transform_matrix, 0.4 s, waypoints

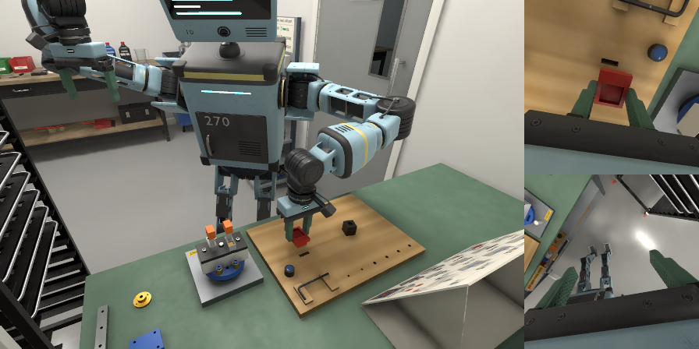R 410 -257 410, 0 0 -100, 0 -100 0, 110. L 457 283 78, 0 -1 -100, 62 -79 0, 43. Base. Camera 1008 296 603, -83 -16 -53, -19 98 0
right matrix: 1.000 0.000 0.003 0.410 0.000 -1.000 0.001 -0.257 0.003 -0.001 -1.000 0.410; gripper: 0.110
left matrix: 0.788 0.615 -0.001 0.457 0.615 -0.788 -0.007 0.283 -0.005 0.005 -1.000 0.078; gripper: 0.043
base: 0.000 0.000 0.000

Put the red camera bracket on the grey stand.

left matrix: 0.802 0.597 0.002 0.482 0.597 -0.802 0.000 0.174 0.001 0.001 -1.000 0.166; gripper: 0.034
